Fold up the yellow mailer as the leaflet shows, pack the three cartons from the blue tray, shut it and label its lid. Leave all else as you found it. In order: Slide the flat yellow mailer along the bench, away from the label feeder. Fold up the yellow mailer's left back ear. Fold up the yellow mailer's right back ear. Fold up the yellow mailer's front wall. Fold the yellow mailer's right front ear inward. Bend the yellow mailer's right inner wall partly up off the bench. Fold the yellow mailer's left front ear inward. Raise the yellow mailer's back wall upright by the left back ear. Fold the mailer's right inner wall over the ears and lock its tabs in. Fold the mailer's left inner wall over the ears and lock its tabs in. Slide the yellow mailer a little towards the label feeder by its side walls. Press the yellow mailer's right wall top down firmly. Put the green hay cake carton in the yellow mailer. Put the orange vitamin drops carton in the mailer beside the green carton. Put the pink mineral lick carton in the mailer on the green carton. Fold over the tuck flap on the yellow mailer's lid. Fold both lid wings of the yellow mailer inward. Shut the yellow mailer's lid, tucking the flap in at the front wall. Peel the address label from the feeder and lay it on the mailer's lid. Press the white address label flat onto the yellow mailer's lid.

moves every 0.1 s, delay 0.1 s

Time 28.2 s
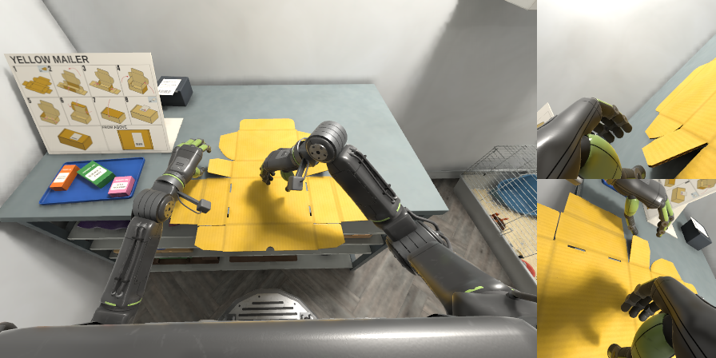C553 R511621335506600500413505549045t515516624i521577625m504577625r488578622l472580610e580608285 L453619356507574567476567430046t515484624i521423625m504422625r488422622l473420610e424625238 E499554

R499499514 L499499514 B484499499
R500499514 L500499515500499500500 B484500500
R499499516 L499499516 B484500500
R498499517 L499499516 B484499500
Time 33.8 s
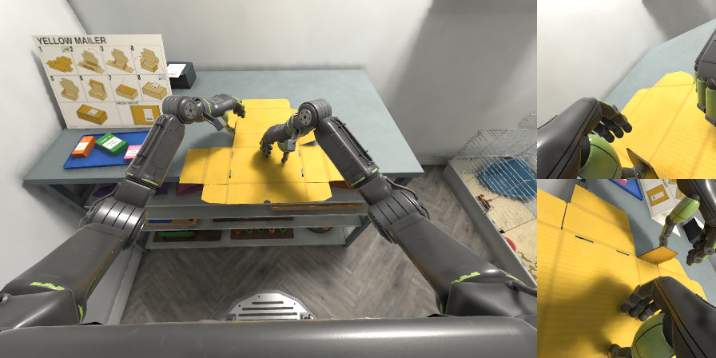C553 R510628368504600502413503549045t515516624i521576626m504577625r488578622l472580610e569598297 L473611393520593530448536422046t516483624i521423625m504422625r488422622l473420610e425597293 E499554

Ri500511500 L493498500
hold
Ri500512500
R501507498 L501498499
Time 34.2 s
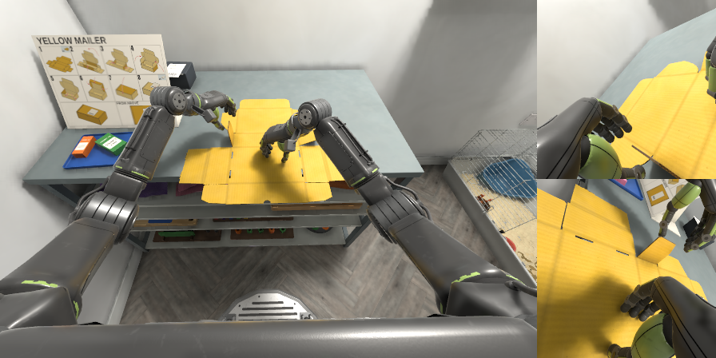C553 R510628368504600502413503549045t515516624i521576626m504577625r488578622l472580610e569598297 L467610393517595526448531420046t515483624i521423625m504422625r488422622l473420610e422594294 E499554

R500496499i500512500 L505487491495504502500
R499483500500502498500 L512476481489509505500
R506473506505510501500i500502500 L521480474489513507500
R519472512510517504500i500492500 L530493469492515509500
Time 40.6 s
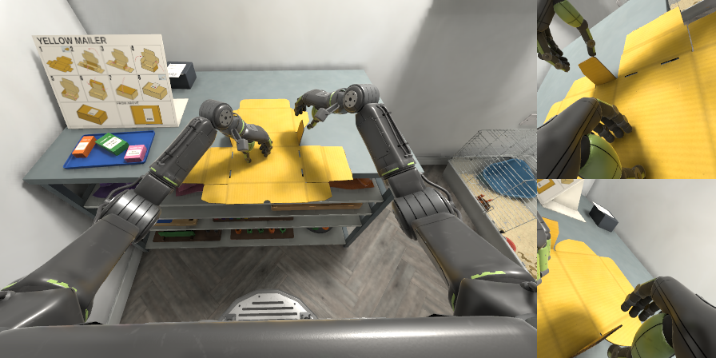C553 R534610394483595525445469578046t515516624i521578626m504577625r488578622l472580610e581595297 L493627368496600502414498448046t515484624i521424625m504422625r488422622l473420610e432596296 E499554

R496484478491517485500 L502493497t500518500i500466497m500482500r500483500l500487498
R495482467494521485500 L506490499t500526499i500458489m500474500r500477501l500480494
R493487457501520488500 L508489502500500500500t500522499i500482496m500478500r500480500
R490496449510516494500 L508493503t500514498i500500501m500487500l500490496
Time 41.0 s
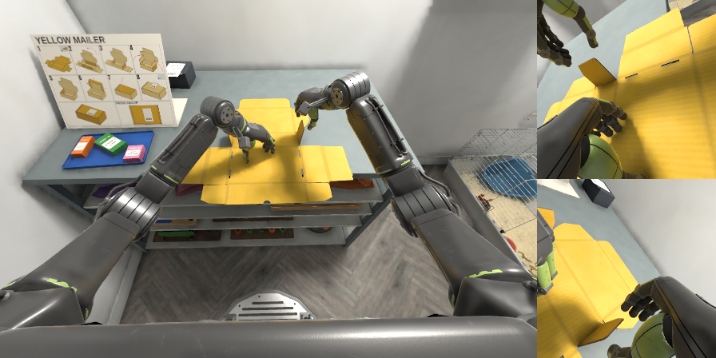C553 R533606385502598519459484590046t515516624i521578626m504577625r488578622l472580610e580594297 L494625367494600500415495448084t515499625i521392622m504407626r488407622l473408608e433595296 E499554

R488504444517512500500 L508496504500500499500t500505499i500511506r500493499
R488508442520509503500 L508499505l500497499
R488509442521507503500 L509500506501500499500l499498499
R487509443521507503500 L508500506501500498500
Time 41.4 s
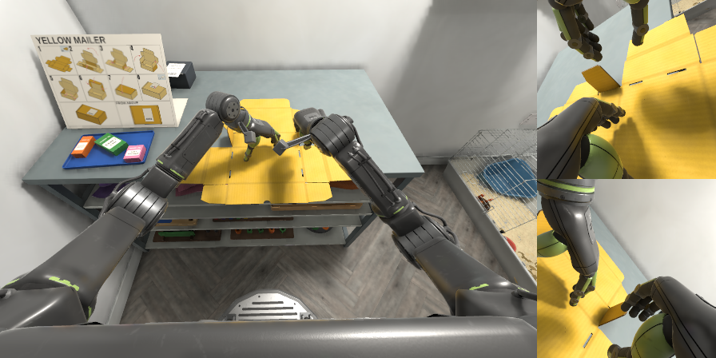C553 R529606363511592539476465590046t515516624i521578626m504577625r488578622l472580610e583607283 L498624369495600500414496448096t515512623i521394624m504394626r487394622l472397603e436593299 E499554

R486510443521508503500e498529446 L508499506
R486512444520506504500e501523444 L507499506500500499500l500499499
R487515448518502506500e506515444 L508500505500500499500
R488522456513495508500e518505450 L509500505
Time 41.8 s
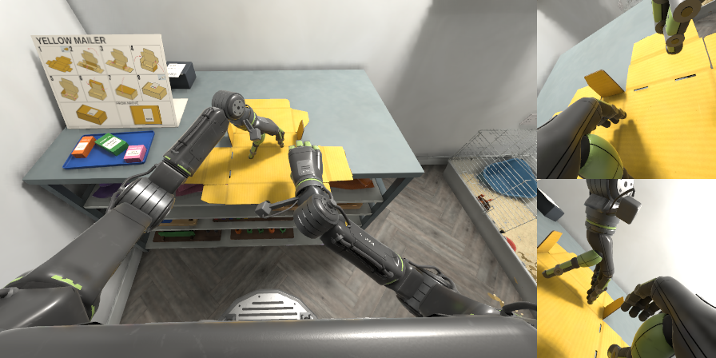C553 R523610340512576564487437577046t515516624i521578626m504577625r488578622l472580610e584620260 L501624372497600500414498448096t515512623i521396625m504394626r487393622l472396603e440591300 E499554

R489528465508488509500e529495462 L508499506500500499500
R491530473505485510500e532489473 L508500506500500499500
R492528478503485509500 L508500506501500498500
R495516488501491506500 L508499506
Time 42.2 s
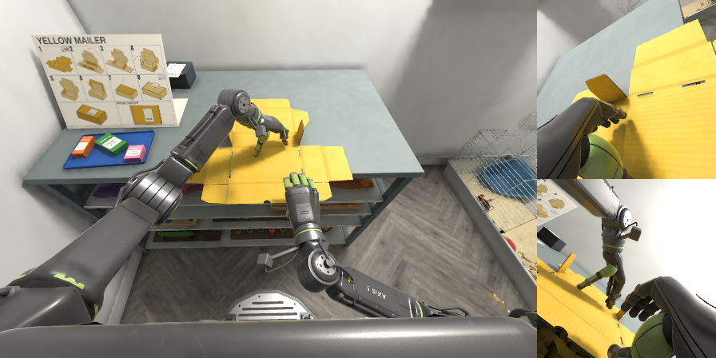C553 R517621325492565575487424564046t515516624i521578626m504577625r488578622l472580610e594619242 L505625375499600500414499448096t515512623i521396625m504394626r487393622l473399604e444589302 E499554

R498505495 L507499505500500499500
R499500499 L504499503
hold
hold
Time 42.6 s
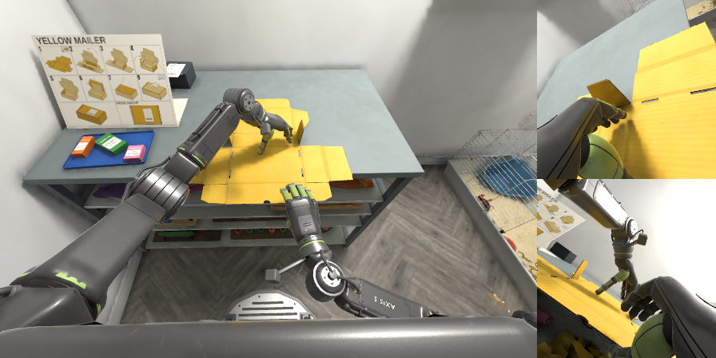C553 R516626322483564575486423562046t515516624i521577626m504577625r488578622l472580610e598617239 L508625378500600500414500449096t515512623i521396625m504394626r487393622l473399604e448587303 E499554

hold
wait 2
R500499498
hold
hold
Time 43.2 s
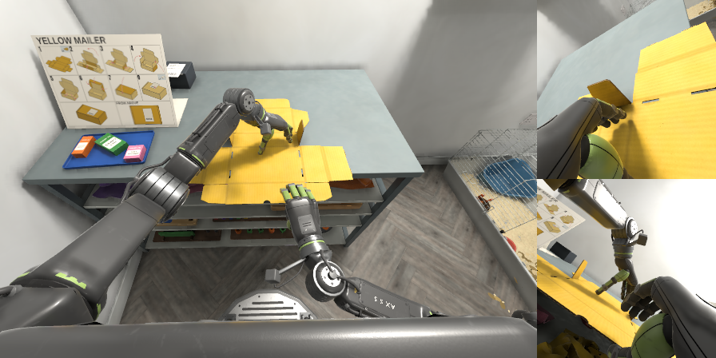C553 R516625321483564575486423563046t515516624i521577626m504577625r488578622l472580610e598617239 L508625378500600500414501449096t515512623i521396625m504394626r487393622l473399604e448587303 E499554

hold
R500511507 L499504499
R501522516500499499500 L498510500
R500515524 L498512500
R499500527 L499511500
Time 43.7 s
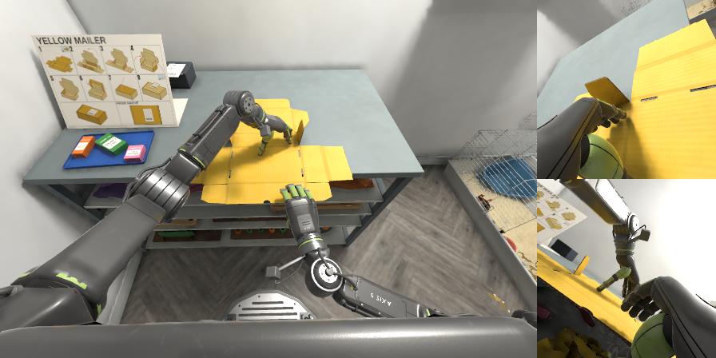C553 R516631325483564575485423563046t515516624i521577626m504577625r488578622l472580610e597617241 L508627378500600500414500448096t515512623i521396625m504394626r487393622l473399604e448588303 E499554

R499486518499500500500e499498517 L498514499
R500476507497500500500e503496515 L497518499m499498500
R501471505494501499500e502496517 L497518499
R500472510491501498500t500502500 Lm499497501
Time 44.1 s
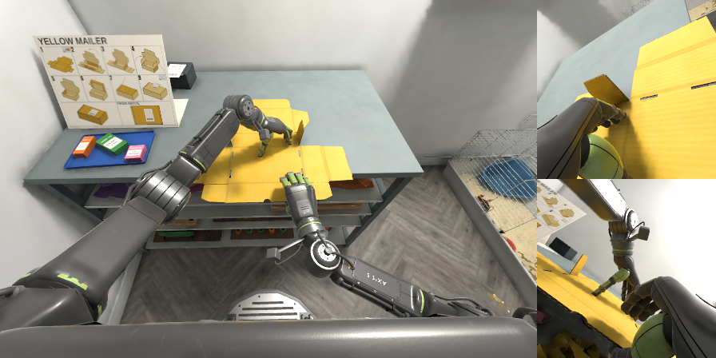C553 R516626333483566573485425564047t515515624i521577626m504577625r488578622l472580610e597617248 L509628379503600503414504449096t515514622i521396625m505396625r487393622l473399604e449589304 E499554

R499475516488501497500 Lt501497501m499496501
R498478522486501496500t499506500 Lm499495500
R497483527485501496500t498508500 Lt501495501m499494500
R498488531485501496500t498510500 Lt501495501m499494500
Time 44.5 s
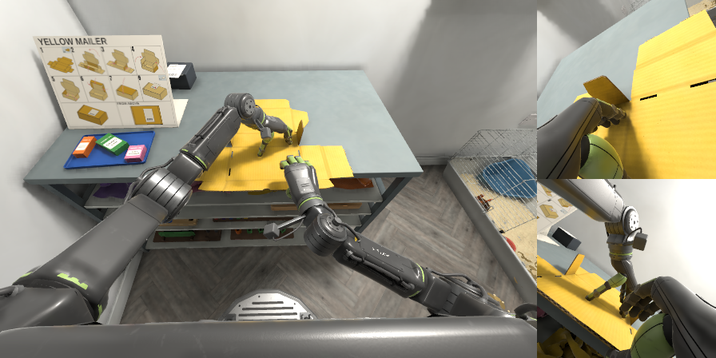C553 R516616339487578562484437576052t516510624i521577626m504577625r488578622l472580610e594615261 L509628380501600502414502449096t514515622i521396625m504397625r487393622l473399604e449588305 E499554

R499494533486502497500t498512500e487487538 Lt501495502m498494501
R499500533488502497500t499514499e487486533 Lm499494501
R499505533488502497500t499514499 Lt501495502
R499510532488502498500t500514499
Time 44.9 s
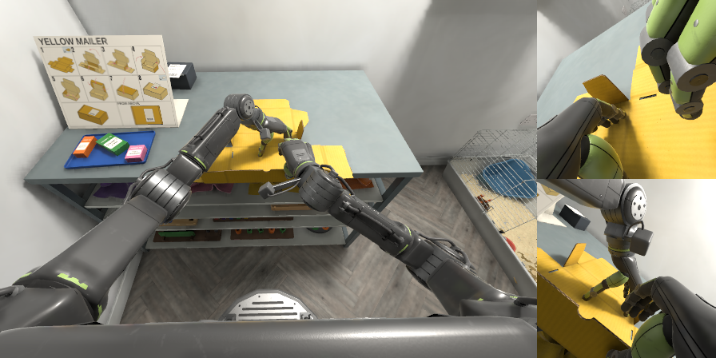C553 R516614350492589544483455588051t514511625i521577626m504577625r488578622l472580610e588610278 L509628380502600502414503449096t515513623i521396625m504394625r487393622l473399604e449588304 E499554

R499515529490502498500t501514498 Lt501496501
R500517525491502498500t502514498 Lm499494500
R500512516t502514498
hold
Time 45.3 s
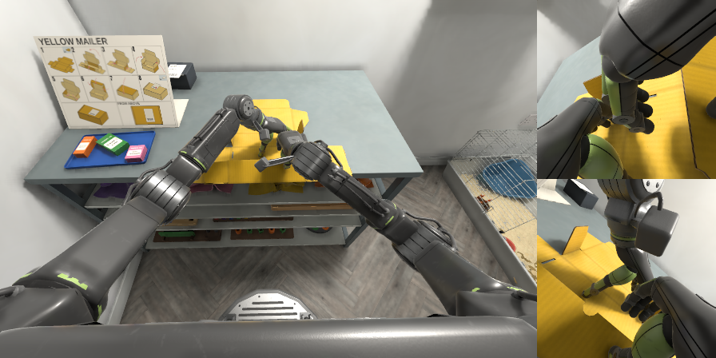C553 R515619360495596529484471594048t513514624i521577626m504577625r488578622l472580610e582607286 L508628380502600503414503449096t515512623i521396625m504394625r487393622l473399604e449589304 E499554

R502507506
Rt503516498 Lt502497501
hold
Rt503517498
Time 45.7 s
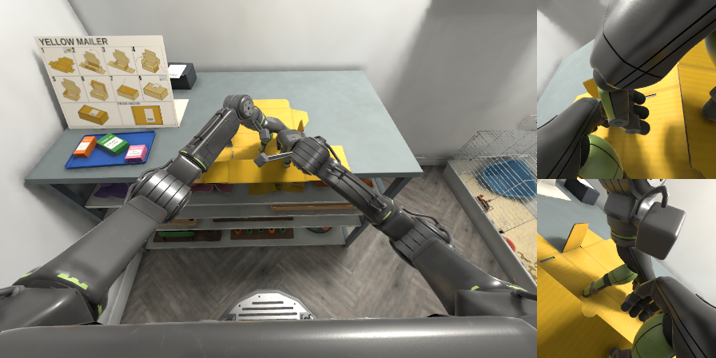C553 R515619361496596527484473595049t514513624i521577626m504577625r488578622l472580610e582606287 L508628380502600503414503449096t514512623i521396625m504393625r487393622l472399604e449588305 E499554

Lm499495501
Rt503518498 Lt503497501
Lt503497500
Rt503518498 Lm500497500
Rt504519498
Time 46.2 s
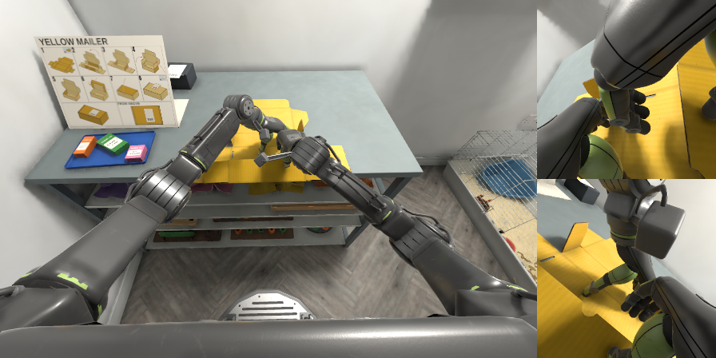C553 R515619361496596527484473595048t514514624i521577626m504577625r488578622l472580610e582606287 L508628380502600503414503449096t514512623i521396625m503391626r487393622l472398604e449588305 E499554

Lt504496501m500499500
hold
Lm501501501
Rt504519497
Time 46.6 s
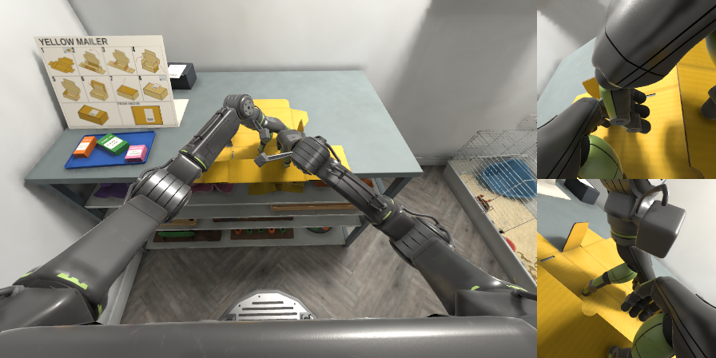C553 R516619361496596527484473595047t514515625i521577626m504577625r488578622l472580610e582606287 L508628380501600503414502449096t515512622i521396625m503390625r487393622l472398604e449588305 E499554

Lm501502501
Rt504520497 Lm501503501
hold
Rt505520497 Lm501504501
Lt504496501
Lm501505502
Rt505521497
Lm501506502
Rt505521496 Lm501507502
R500506506
hold
Rt504521496 Lm502508503
hold
Lt505496501m502509503
Rt505522496
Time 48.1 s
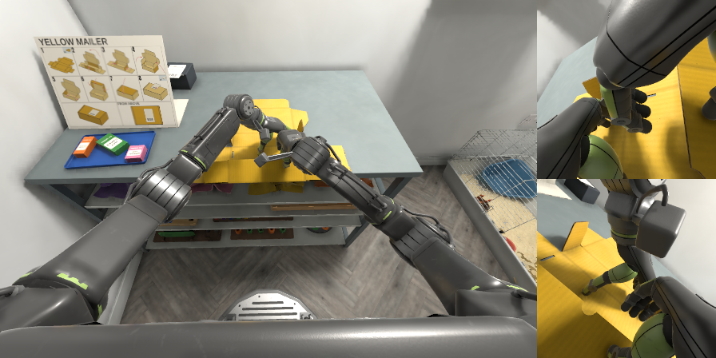C553 R516619361496596527484473595047t515516624i521577626m504577625r488578622l472580610e582606287 L508628380501600503414503449096t515513622i521396625m504391625r487393622l472398603e449588305 E499554

Lm502510502
hold
Lm501510502
Lm501511502
hold
Lt504495501
Lm501512502
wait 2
Lm502513502
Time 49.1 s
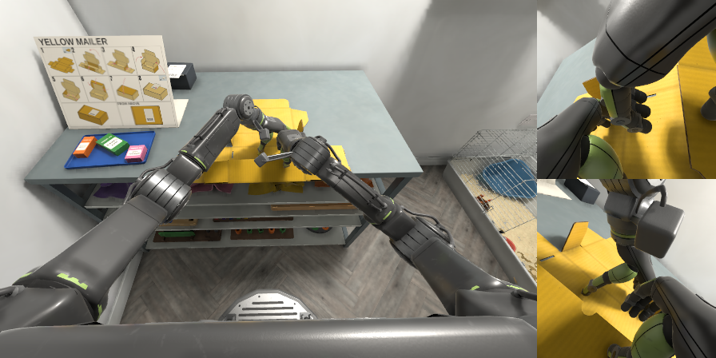C553 R516619361496596527484473595045t515517624i521577626m504577625r488578622l472580610e582606287 L508628380501600503414503449096t515513622i521396625m504392625r487393622l472397603e449588304 E499554

Rt504519497
Rt503518497
Rt503516497 Lt504495501m502514502
Rt503514497
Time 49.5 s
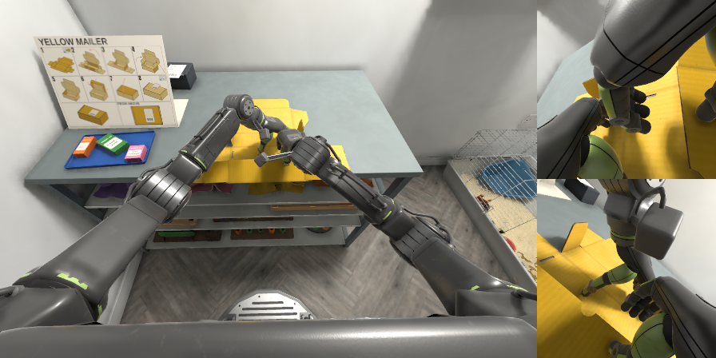C553 R516619361496596527484473595041t516521624i521577626m504577625r488578622l472580610e582606287 L508628380501600503414503449096t515513622i521396625m504392625r487393622l472397603e449588304 E499554

Rt502512498
Rt502511498 Lm501515502
Rt502509499
Rt502508499
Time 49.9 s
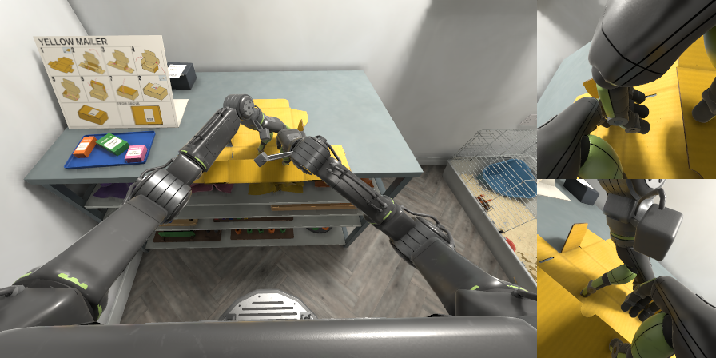C553 R515619361496596527484472595039t516523624i521577626m504577625r488578622l472580610e582606287 L508628380502600503414503449096t515513622i521396625m504392625r487393622l472397603e449588304 E499554

Rt501506499 Lm501516502
Rt501505500
Rt501503500
Rt501502500 Lt503495501
Rt501501500
Rt501500500 Lm502514503
Rt500499500
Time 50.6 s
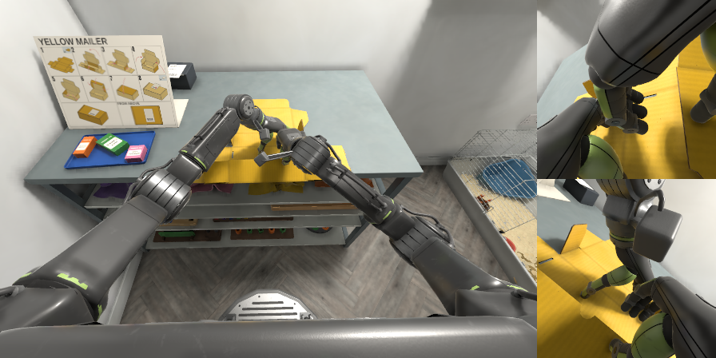C553 R515619362495596528484472595040t516523624i521577626m504577625r488578622l472580610e582606287 L508628380502600503414503449096t515513622i521396625m504395625r487393622l472397603e449588304 E499554

Rt500498501 Lm502511503
Rt500497501
Rt500496501 Lm501510502
Rt500495501 Lt502495501
Rt500494501 Lm501509502
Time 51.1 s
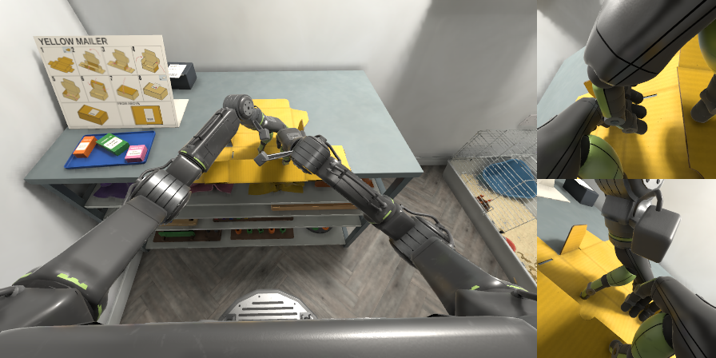C553 R515618362495596528484472595041t515521624i521577626m504577625r488578622l472580610e582606287 L508628380502600503414504449096t516513622i521396625m505396626r487393622l472397603e449588304 E499554

Rt500494501
Rt500495500 Lm501508503
Rt500496500 Lm501507502
Lm500507502
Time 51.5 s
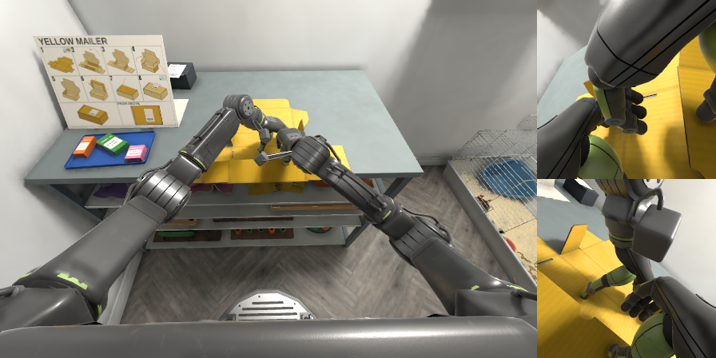C553 R515619362495596528484472595046t515516625i521577626m504577625r488578622l472580610e582606287 L508628380502600503414504449096t516513622i521396625m505396626r487393622l472397603e449588304 E499554

Lm500506502
hold
Rt500501500 Lm500505502
Rt500502500
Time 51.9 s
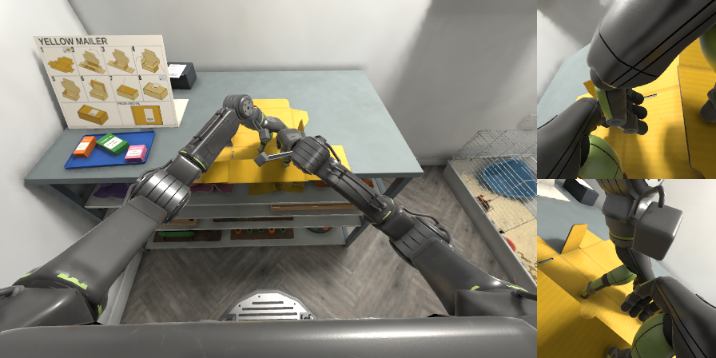C553 R515619362495596528484472595049t515513624i521577626m504577625r488578622l472580610e582606287 L508628380502600503414504449096t516513622i521396625m504396626r487393622l472397603e449588304 E499554

Rt500503500
Lm501504502
Rt500504500 L499519497497499502500
Lm501503502
Rt500505500 Lm500502501
Rt500505500
Rt500506500 Lm500502501
Lm500501501
Rt500507500
hold
Lm500500501
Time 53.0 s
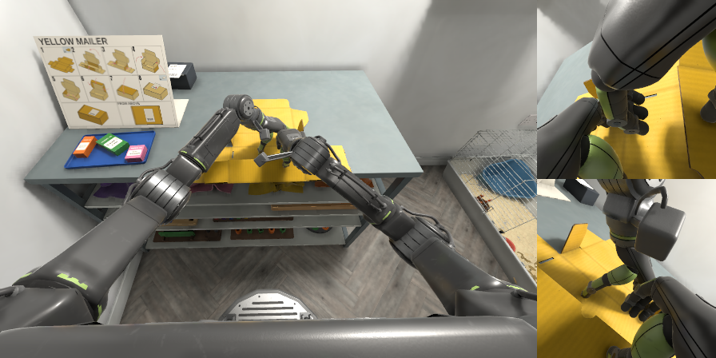C553 R515619362495596527484472595047t515515625i521577626m504577625r488578622l472580610e582606287 L508628380502600503415503448096t515513622i521396625m504395625r487393622l472397603e449588304 E499554

Rt500507500
hold
Rt500508499 Lt504496501m500499502
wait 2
Rt501508499 L499519497m500498501
hold
Rt501509499
Lm500497501
Lm500497501
Lm500497500
Rt501509499
Rt501510499
Lm499497500
hold
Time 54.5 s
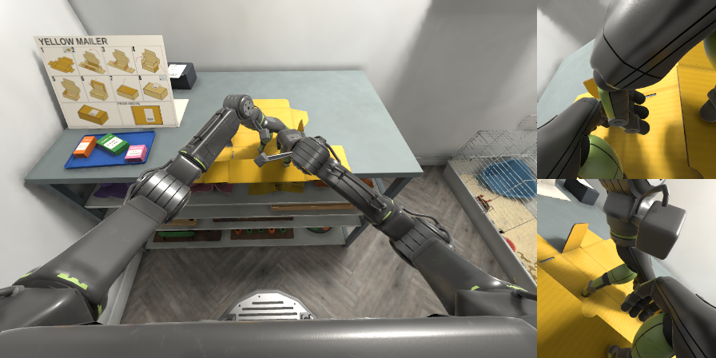C553 R515619362496596527484472595047t515515624i521577626m504577625r488578622l472580610e582606287 L508628380501600503414503448096t515512622i521396625m504395625r487393622l472397603e449588304 E499554

Lm499496501
Lm500496501
hold
hold
Rt501511500
Lm500495500
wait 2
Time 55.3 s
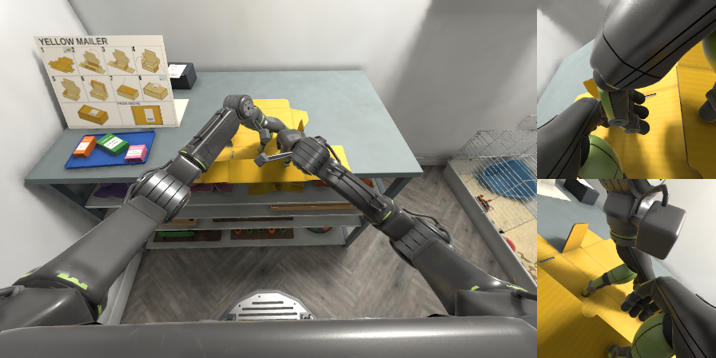C553 R515619362496596527484472595046t515516625i521577626m504577625r488578622l472580610e582606287 L508628380501600503415503448096t515511622i521396625m504394625r487393622l472397603e449588304 E499554

Rt501510499
hold
Lm500495500
Rt501510498
hold
hold
Lm500494500
Rt501510499
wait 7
Lm500493500
hold
hold
hold
Lm500496500
hold
Lm500498501
Lm500499501
hold
Lm500500501
hold
Lm500501501
hold
Lm500502501
hold
Lm500503501
hold
Rt501511499 Lm500503501
Lm500504501
